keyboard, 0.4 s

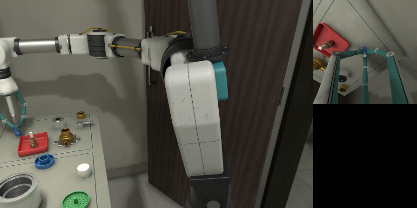R -548 505 845, 0 100 0, -53 0 85, 11, tips 0 -13 199, 11 7 199, -8 5 199. Base. Camera 548, 0 44 90, 100 0 0

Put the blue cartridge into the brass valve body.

> d48 r46 s10 q19 x11 index -1 -2 -1 middle 1 -2 -1
